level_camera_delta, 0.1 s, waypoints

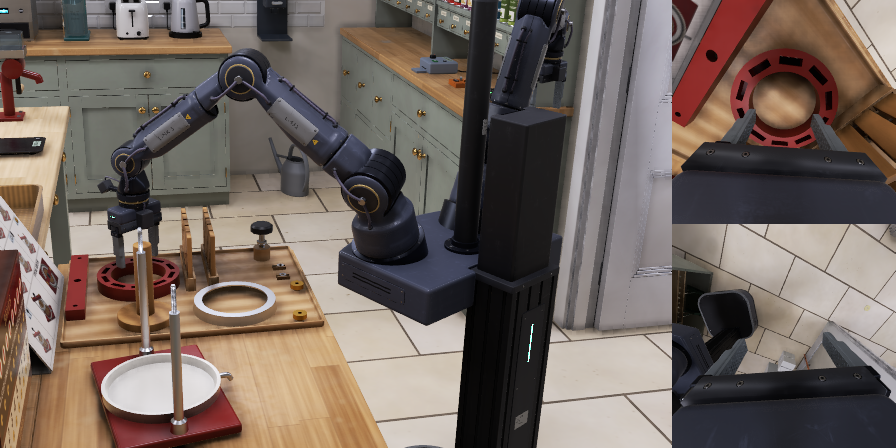R 573 538 2328, 0 100 0, 73 0 68, 110. L -416 770 1787, 1 100 0, 63 -1 77, 80. Base. Camera 1704, 1 36 93, 100 -3 0

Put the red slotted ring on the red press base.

R501500500 L500506499500500501500 B500500500
